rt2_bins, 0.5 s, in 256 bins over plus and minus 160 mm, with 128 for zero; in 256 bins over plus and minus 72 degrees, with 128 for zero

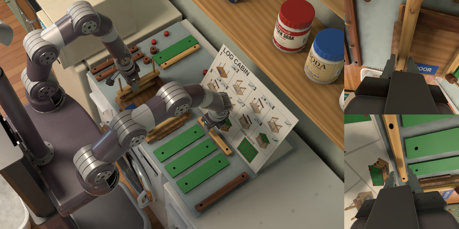R 550 -164 79, 0 18 -98, -100 0 0, 35. L 393 169 101, 10 0 -99, 0 -100 0, 35. Base. Camera -53 -846 1694, 27 43 -86, 82 -57 -3

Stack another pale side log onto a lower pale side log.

0 128 129 119 128 128 128 159 128 128 128 128 128 128 160 128 128 128
